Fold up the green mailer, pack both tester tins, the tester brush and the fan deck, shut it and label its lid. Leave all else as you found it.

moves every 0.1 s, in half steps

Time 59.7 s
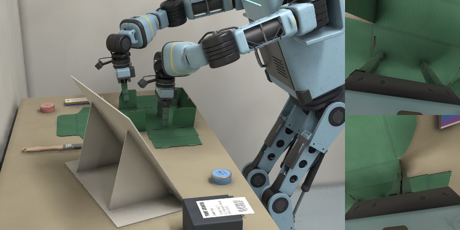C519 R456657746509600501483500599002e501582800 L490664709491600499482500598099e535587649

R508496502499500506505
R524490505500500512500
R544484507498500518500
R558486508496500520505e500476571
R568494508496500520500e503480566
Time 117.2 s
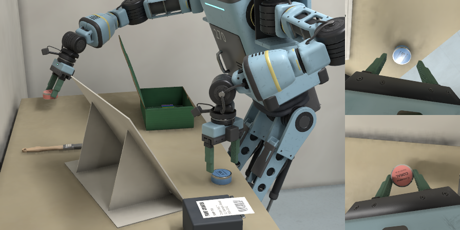C519 R384651747457587475451500587055e463581811 L532655591500600500577500564082e602568586

hold
hold
hold
L502498501
hold
L503498499
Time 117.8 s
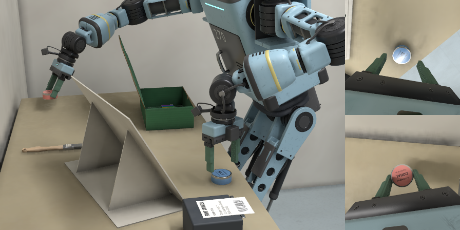C519 R384651747457587475451500587055e463581810 L533654591500600500577500564082e603568586

hold
hold
hold
L497518501
L497536501
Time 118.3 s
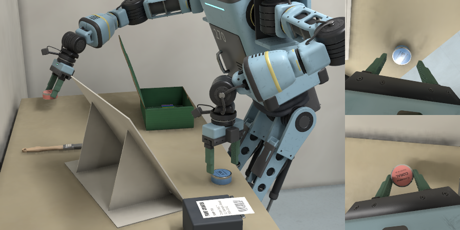C519 R384651747457587475451500587055e463581810 L533655591500600500577500564082e602568586

L500544500
L500538500
L500522500
hold
hold
L500500500500500500470
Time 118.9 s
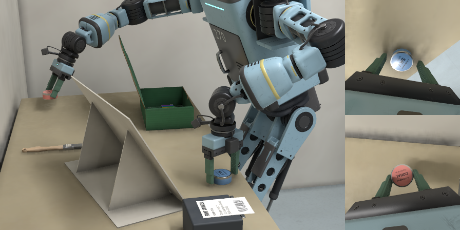C519 R384651747457587475451500587055e463581810 L532663591500600500577500564082e598569585

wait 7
L500500500500500500495
hold
hold
hold
hold
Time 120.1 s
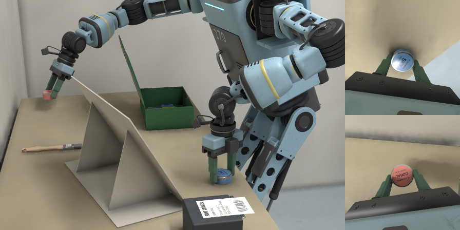C519 R384651747457587475451500587055e463581810 L532663591500600500577500564055e598569585

L500484500
L500464500
L500438500
L498426508
L485446548502506501500
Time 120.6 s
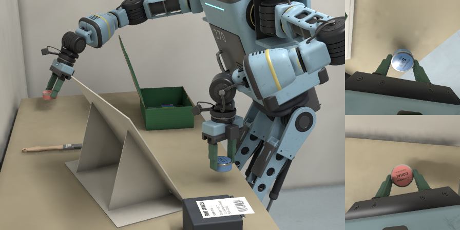C519 R384651747457587475451500587055e463581810 L532651592500600500577500564055e603568586

L470476589502510501500
L461490611500512500500
L460488613500512500500
L460486613500514500500e412502485
L462484614500514500500
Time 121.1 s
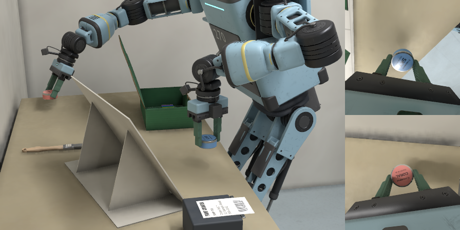C519 R384651747457587475451500587055e463581810 L524647616500600500583500556055e587569583

L461480611500514500500
L463480612502514501500
L465478613502514501500e374498519
L466476615502514501500e369494530
L465474613502514501500
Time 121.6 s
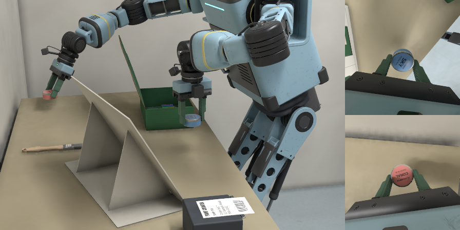C519 R384651747457587475451500587055e463581810 L514641649500600500590500543055e555569586

L467474613502516501500
L469476614500516500500
L470476614500516500500e382494576
L472478617502516501500e391490587
L474482616502516501500e401492595
